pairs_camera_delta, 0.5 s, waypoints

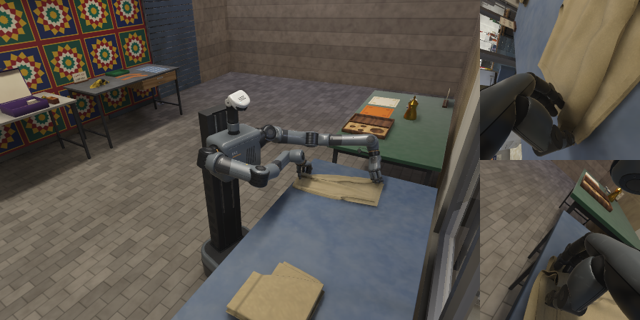R 387 91 1907, 7 85 52, 61 -45 66, 39, tips 17 19 124, 26 73 125, 6 75 125, -15 73 122. L 813 111 1820, 46 83 32, 45 -53 72, 37, tips 17 -20 124, 26 -74 125, 6 -72 124, -15 -72 122. Base. Camera 1071, -5 -87 -49

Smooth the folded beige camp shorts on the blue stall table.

R: position x=+0 y=-4 z=-2 rotation rx=+0.0 ry=-0.2 rz=+0.1 grip=+9 thumb thumb_x=-1 thumb_y=-5 thumb_z=+0 index index_x=+0 index_y=+6 index_z=-1 middle middle_x=+0 middle_y=+3 middle_z=-1 ring ring_x=-1 ring_y=+6 ring_z=-1 | L: position x=+0 y=-3 z=-2 grip=+11 thumb thumb_x=+0 thumb_y=+5 thumb_z=+0 index index_x=+1 index_y=-4 index_z=+0 middle middle_x=+0 middle_y=-7 middle_z=+0 ring ring_x=-1 ring_y=-7 ring_z=-1 | base forward=+0 left=+0 turn_left=+0.0
